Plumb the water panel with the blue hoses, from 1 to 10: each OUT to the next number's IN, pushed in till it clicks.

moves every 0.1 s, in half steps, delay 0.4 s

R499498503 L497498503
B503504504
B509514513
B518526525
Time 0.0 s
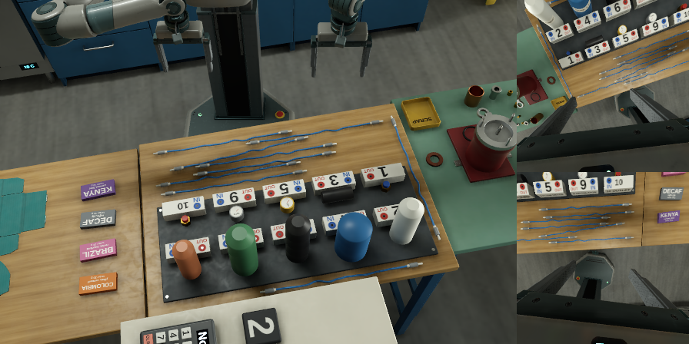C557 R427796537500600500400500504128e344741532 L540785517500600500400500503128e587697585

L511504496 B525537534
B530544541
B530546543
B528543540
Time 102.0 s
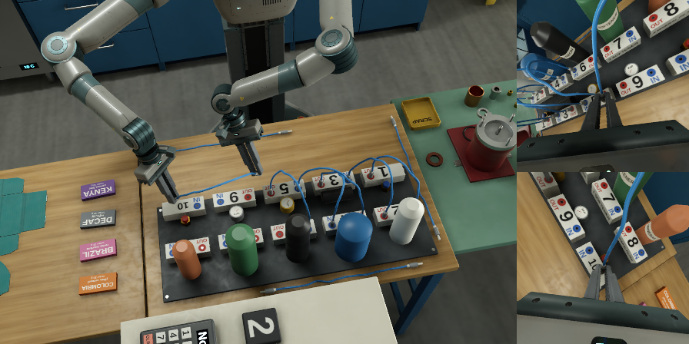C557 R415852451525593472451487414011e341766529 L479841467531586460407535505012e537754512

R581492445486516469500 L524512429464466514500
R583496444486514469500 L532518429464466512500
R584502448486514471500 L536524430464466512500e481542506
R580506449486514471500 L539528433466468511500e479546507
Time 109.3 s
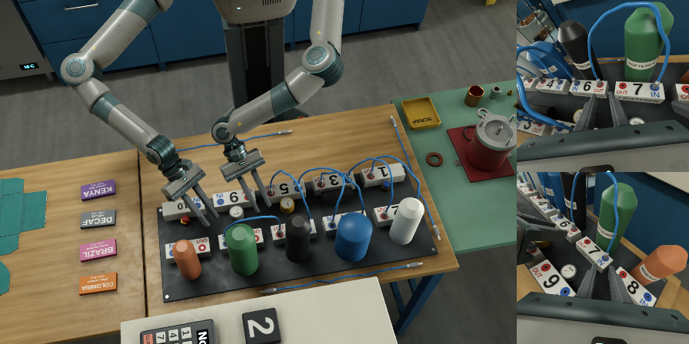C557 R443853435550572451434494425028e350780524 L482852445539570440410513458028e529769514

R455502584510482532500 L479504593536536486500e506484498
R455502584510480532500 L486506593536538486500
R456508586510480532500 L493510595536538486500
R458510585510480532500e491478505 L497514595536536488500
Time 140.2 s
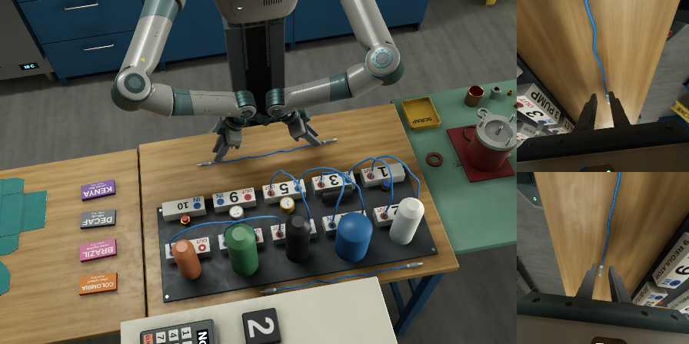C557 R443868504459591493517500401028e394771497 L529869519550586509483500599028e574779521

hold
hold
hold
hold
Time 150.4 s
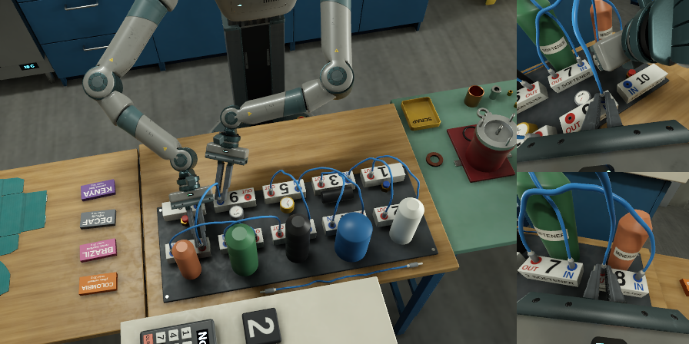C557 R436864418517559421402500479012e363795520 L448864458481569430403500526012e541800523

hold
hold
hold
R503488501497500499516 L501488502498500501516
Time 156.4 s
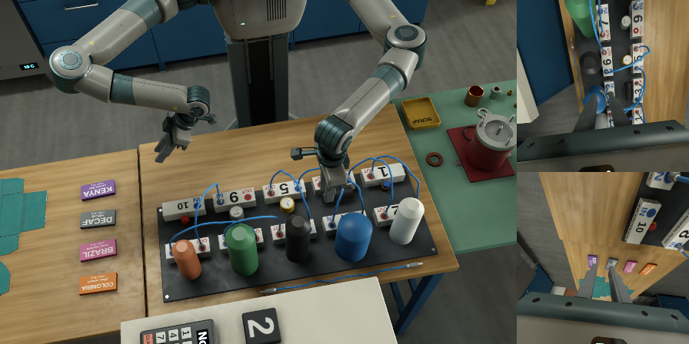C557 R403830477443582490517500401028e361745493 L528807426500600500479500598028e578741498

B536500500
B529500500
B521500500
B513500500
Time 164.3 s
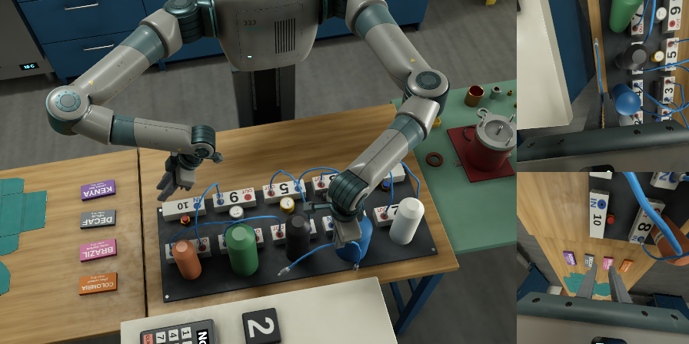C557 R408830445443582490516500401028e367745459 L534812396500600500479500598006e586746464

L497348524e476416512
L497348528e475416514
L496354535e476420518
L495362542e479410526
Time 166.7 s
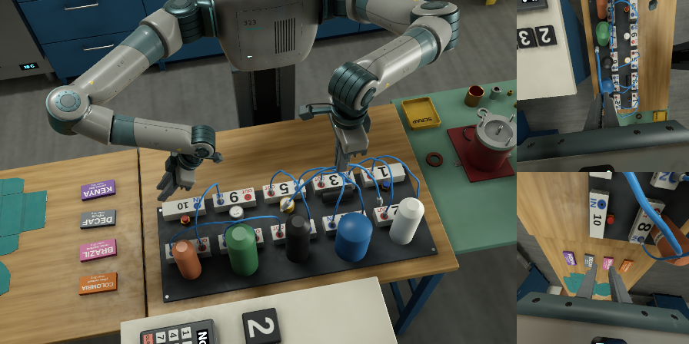C557 R408830445443582490516500401028e367745459 L531748412500600500479500598006e584703475

hold
hold
hold
hold
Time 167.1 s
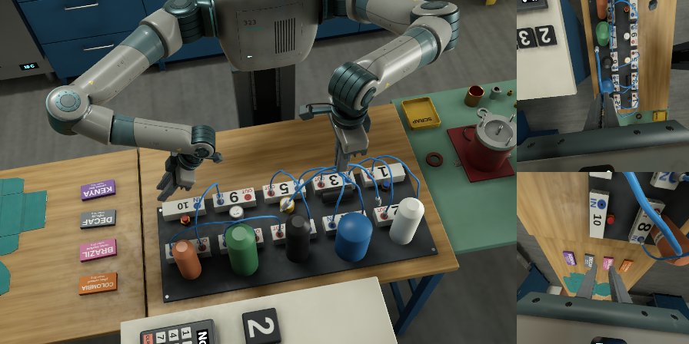C557 R408830445443582490516500401028e367745459 L531748412500600500479500598006e584703475

B499500500
B492500500
B480500500
B466500501
B454500501
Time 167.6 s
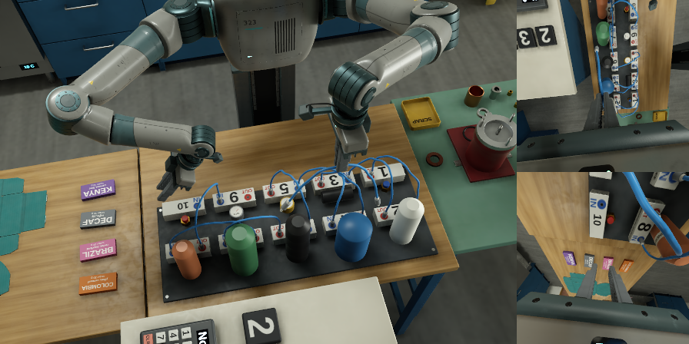C557 R408830445443582490516500401028e367745459 L531748412500600500479500598006e584703475

B445500501
B440500501
B439500501
L503504495500500500500 B442500501
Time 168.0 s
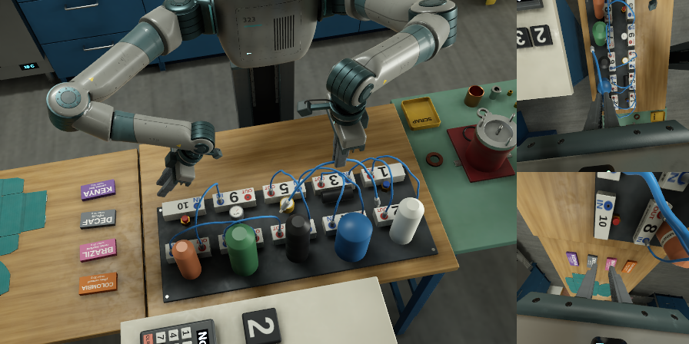C557 R407830451443582491516500401028e365745466 L530749418500600501479499598006e583703483

B448500501
B457500501
B468500500
B481500500
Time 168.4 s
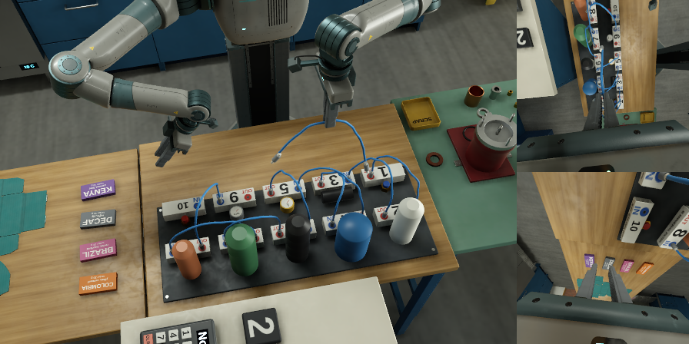C557 R403829478444582490517499401028e362745491 L526747446500600500479500598006e579703508

hold
hold
hold
hold
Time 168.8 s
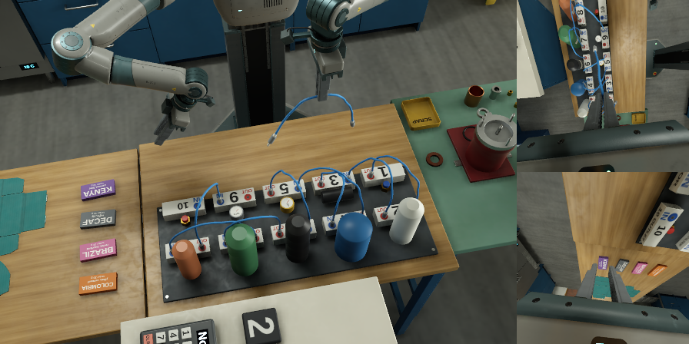C557 R400829497444582490517499401028e359746510 L523747465500600500478500598006e575703527

hold
hold
L502496508
hold
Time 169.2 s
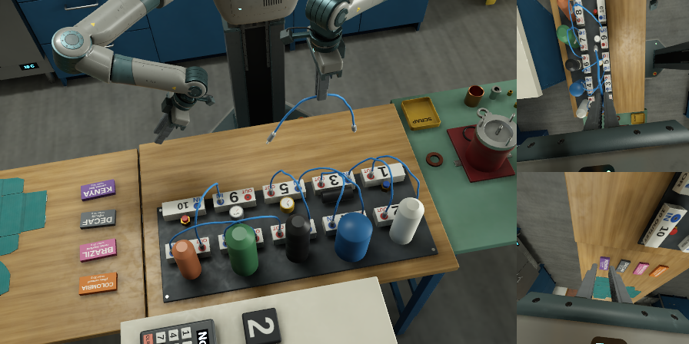C557 R400830497443582490517500401028e359746511 L523749464500600500478500598006e575704529

hold
hold
hold
hold
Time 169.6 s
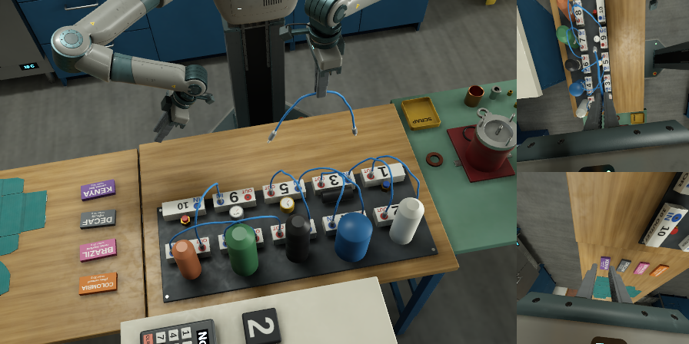C557 R400829498444582490517499401028e358745511 L523747466500600500479500598006e575703529

hold
hold
hold
hold
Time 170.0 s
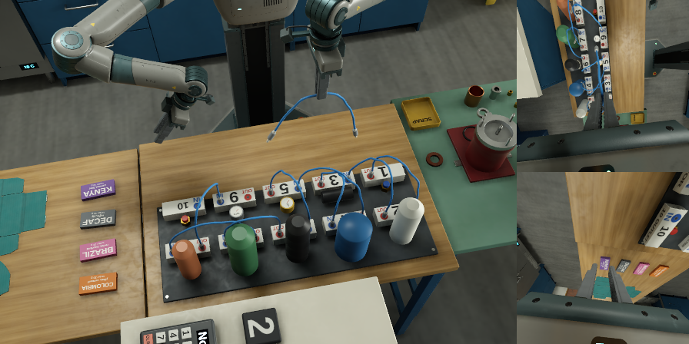C557 R400830498444582490517500401028e358745511 L523748465500600500478500598006e575703529

hold
hold
hold
hold
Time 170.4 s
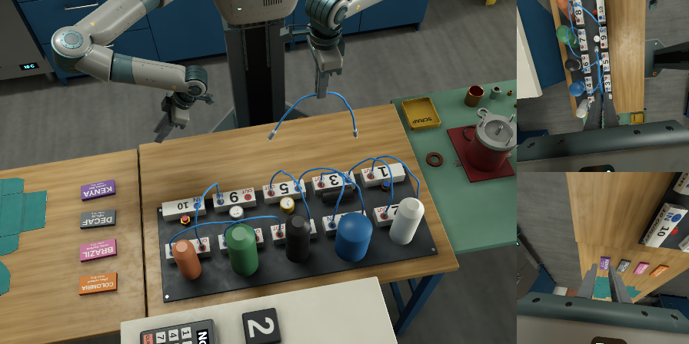C557 R400830498444582490517500401028e358745511 L523748466500600500478500598006e575703529

L498500528
L494504554
L489514590
L489526615e563500532
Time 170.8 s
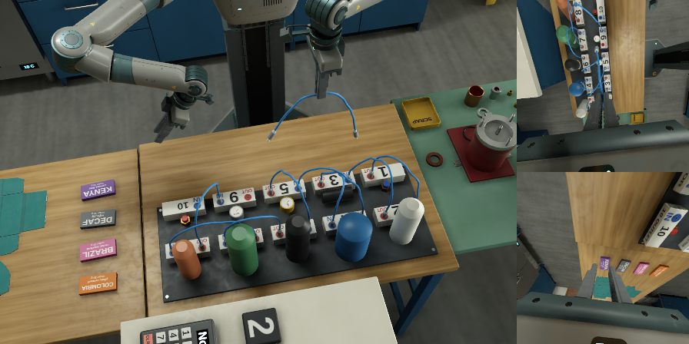C557 R400830498444582490517500401028e358745511 L523748466500600500478500598006e575703529

L489546630e570508534
L492566631503502501500e569516530
L495588621
L499606609503502501500
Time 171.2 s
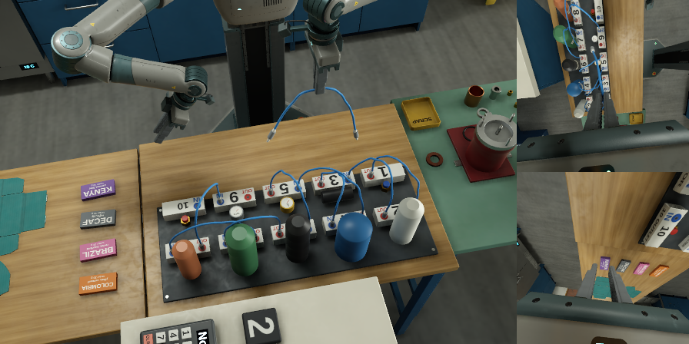C557 R400830498444582490517500401028e358745511 L522749472501600499478501598006e580703531

L503620596503502501500
L506628584e547558504
L509634573503502501500e540562500
L508638565e534566495
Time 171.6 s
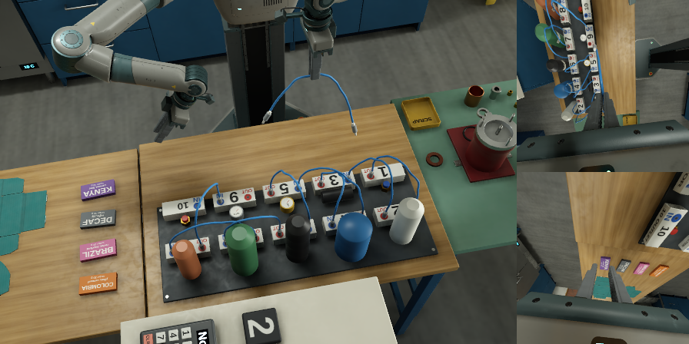C557 R400830498444582490517500401028e358745511 L520758491501600499479501598006e591704537

L507642554501504502500e529572491
L506644546e520580485
L507646540e515586482
L505648534500502500500e510590480
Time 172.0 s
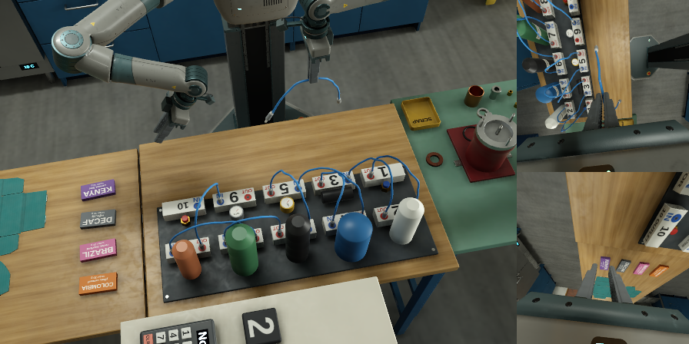C557 R400830498444582490517500401028e358746511 L521778505501600500480501598006e599713538

L503648528500502500500e506594479
L502650525e500596479
L498650520500502500500
L495650516
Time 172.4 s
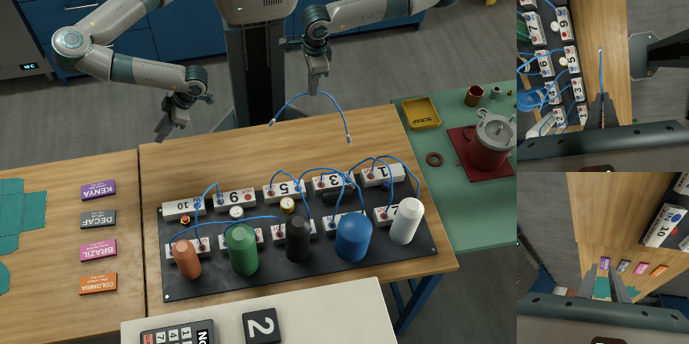C557 R400830498444582490517500401028e358745511 L522801512500600500481500598006e603724536

L489648512498502501500
L484648509
L478648505e469606481
L472648503e460600479
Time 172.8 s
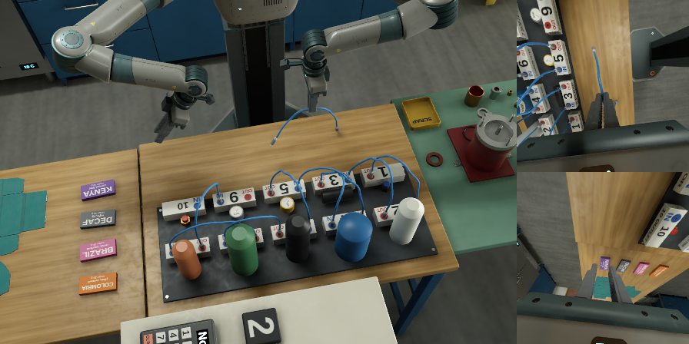C557 R400830498444582490517500401028e358746511 L523825516500600500482500598006e603739532

L460640498
L448630496
L439608492
L437584493
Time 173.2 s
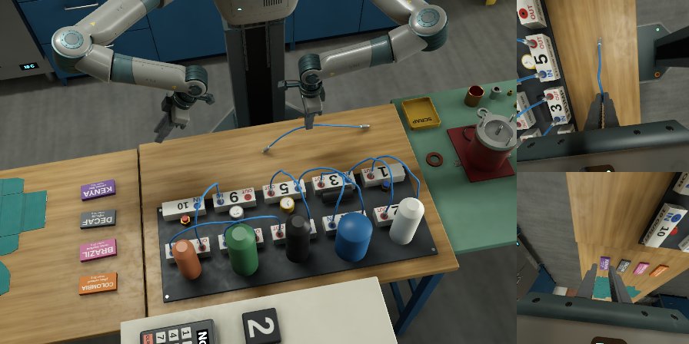C557 R400830498444582490517500401028e358746511 L521849517500600500483500599006e600756529

L443556493
L454536494
L471518495
hold
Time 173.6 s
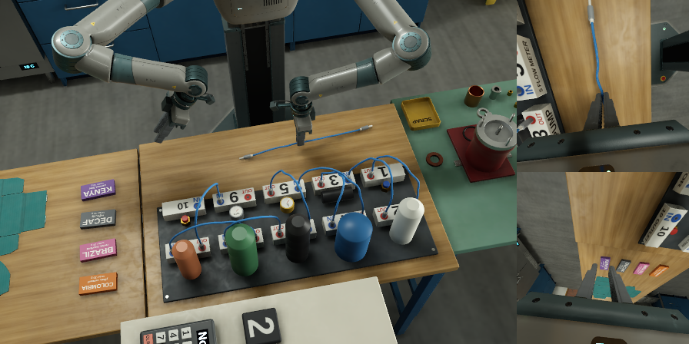C557 R400830498444582490517500401028e358745511 L513871516501600500483500599006e591771525

hold
L499498503
hold
hold
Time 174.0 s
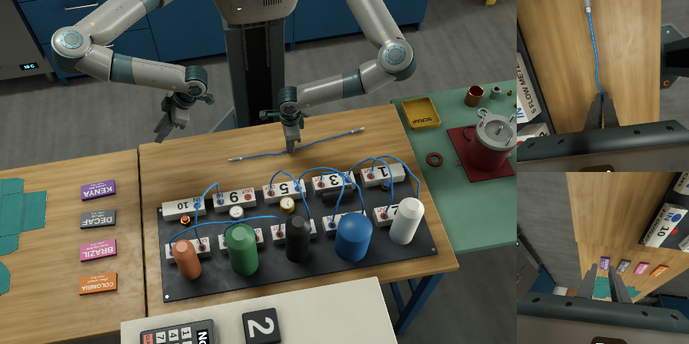C557 R400830498444582490517500401028e358745511 L505879515500600500483500599006e583778523

hold
L503498501
hold
L502498499
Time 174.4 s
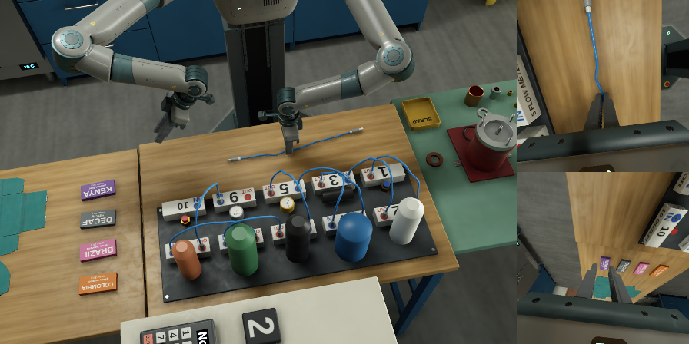C557 R400830498444582490517500401028e358745511 L504879515500600500483500599006e582778523

hold
hold
hold
hold
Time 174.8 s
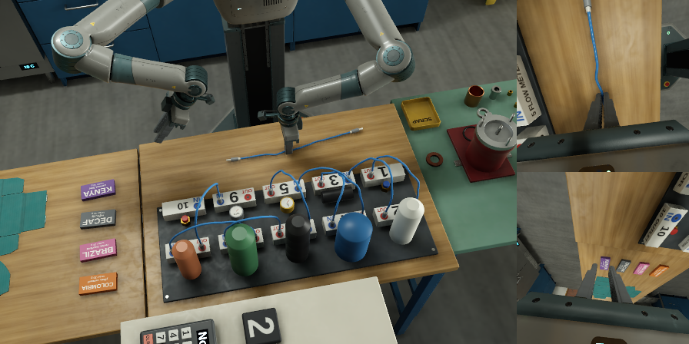C557 R400830498444582490517500401028e358745511 L504879515500600500483500599006e582778523

L503498501500500500523
hold
hold
hold
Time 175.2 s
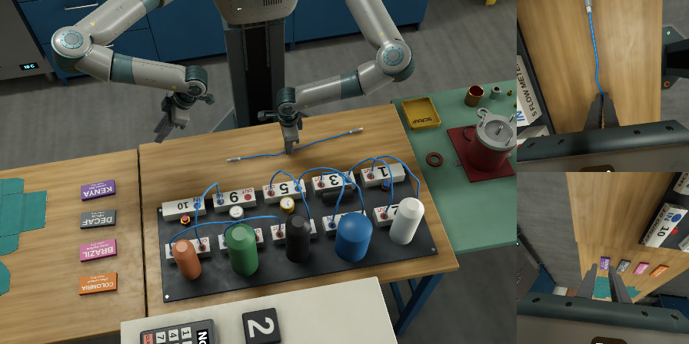C557 R400830498444582490517500401028e358745511 L504879514500600500483500599006e582778523

R505500503 L503496503
R521506506501500497500 L506484504
R541518510500500494500 L514470506501500496500
R568534514501500491500 L532458509501500489500
R590552517501500491500 L552452513503500482500
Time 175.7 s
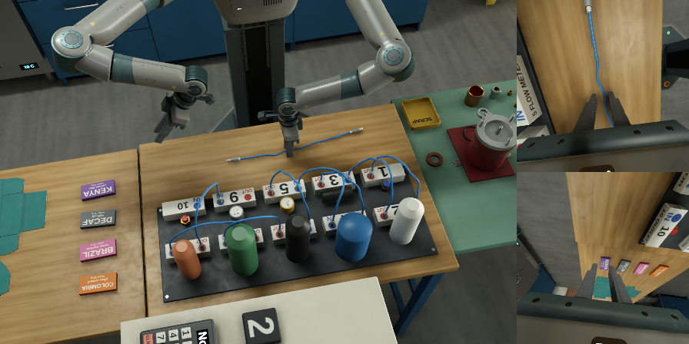C557 R400830498444582490517500401028e358745511 L504879514500600500483500599029e582778523

R607564520503500491500 L573454517503500478500e518448496
R616570521503500491500 L588460518505500477500
R621570524501500491500 L597470519505500477500
R624570525501500491500e614554455 L601476520507500475500
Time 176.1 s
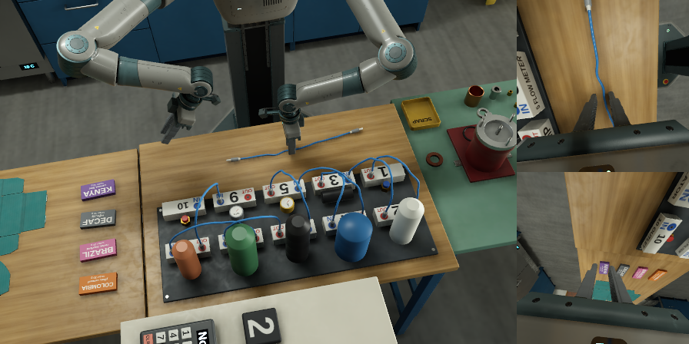C557 R406833499446584490517500401028e362747509 L507874515503600500483501599029e583776523

R624568525e622558461 L604482521505500475500
R624566525500500494500e624558468 L604484521505500475500
R626564525 L605488521505500475500
R625562523501500496500 L604492521507500475500
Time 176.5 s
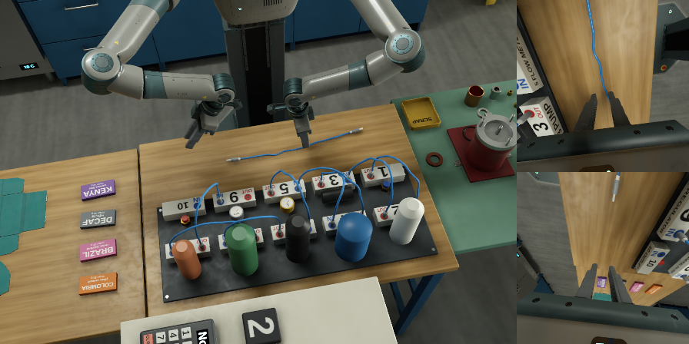C557 R424844501450586492517500401028e377755500 L521868517515599502483500599029e587768523

R621558522501500496500 L597498521506500473500
R614554522 L590500519504500473500
R599550521 L574504516505500475500e500496500
R581546518 L559508513503500478500
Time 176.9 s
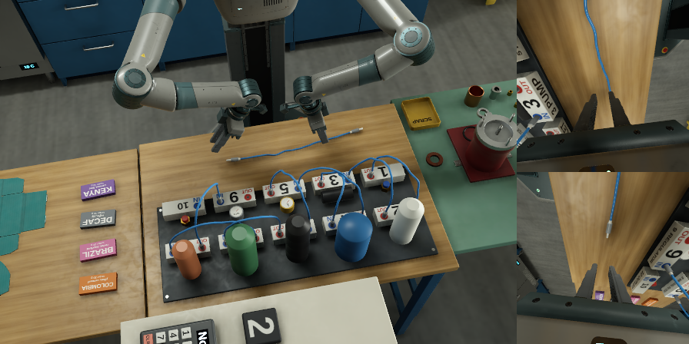C557 R444855505452587492517500401028e397765494 L537866520528596505483500599029e592764525

R559538513 L541512510
R538530509 L525514507501500491500
R520520504 L512512505501500496500
R508510504
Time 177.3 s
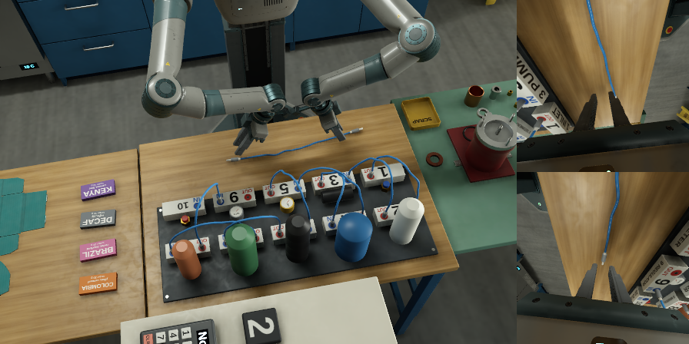C557 R462864507453588492517500401028e415774493 L551867522541591507483500599029e596762527

hold
hold
hold
hold
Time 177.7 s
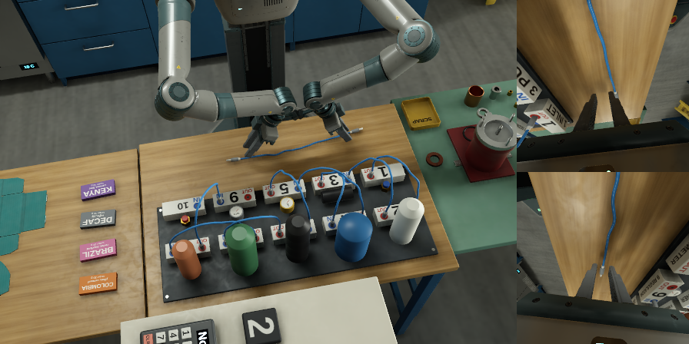C557 R468869508453588492517500401028e423779494 L556869523546589508483500599029e595763527

hold
hold
hold
R496498499 L496498501
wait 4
L509500529501494491494
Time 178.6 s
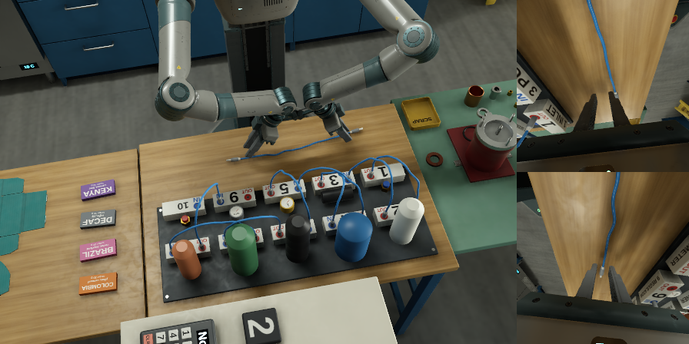C557 R468869508453588492517500401028e423779494 L556869523546588508483500599029e595764527

R496502501499500503495 L520504555505488482500
R475516495497502511500 L527512563507484475500
R453530490495502523500 L532520555507482475500
R437540487495502531500 L536532539507484477500
